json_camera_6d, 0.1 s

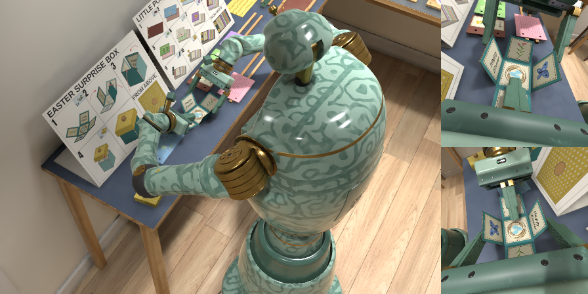R -62 -156 1864, -51 84 18, -75 -54 39, 110. L -100 -102 1868, 55 -16 82, 75 53 -40, 0. Base. Camera 1464, 0 -59 -81
{"right": {"position": [-0.062, -0.156, 1.864], "rotation": [-0.428, -0.066, -0.901, -0.746, -0.538, 0.394], "gripper": 0.110}, "left": {"position": [-0.100, -0.102, 1.868], "rotation": [0.374, -0.832, -0.410, 0.747, 0.532, -0.399], "gripper": 0.000}, "base": [0.000, 0.000, 0.000]}

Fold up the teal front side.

{"right": {"position": [-0.044, -0.170, 1.875], "rotation": [-0.435, -0.056, -0.899, -0.746, -0.537, 0.395], "gripper": 0.110}, "left": {"position": [-0.100, -0.101, 1.870], "rotation": [0.376, -0.833, -0.405, 0.747, 0.531, -0.400], "gripper": 0.000}, "base": [0.000, 0.000, 0.000]}
